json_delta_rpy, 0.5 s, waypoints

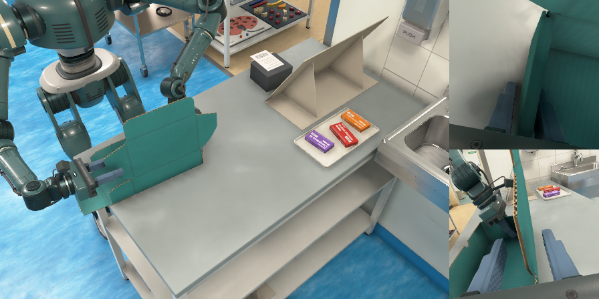R 565 -156 1010, 9 99 -10, 100 -8 3, 43. L 531 114 882, 39 -1 -92, -12 -99 -4, 21. Base. Camera 1345 -377 1888, -54 41 -73, 61 79 -1

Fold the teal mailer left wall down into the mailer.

{"right": {"position": {"x": -8.4, "y": -82.1, "z": -53.8}, "rotation": {"roll": -30.2, "pitch": -2.5, "yaw": -9.6}, "grip": 0.52}, "left": {"position": {"x": 2.9, "y": 0.8, "z": -18.2}, "rotation": {"roll": 0.6, "pitch": -2.6, "yaw": 0.6}, "grip": 0.13}, "base": {"forward": -0.4, "left": 0.1, "turn_left": 0.0}}
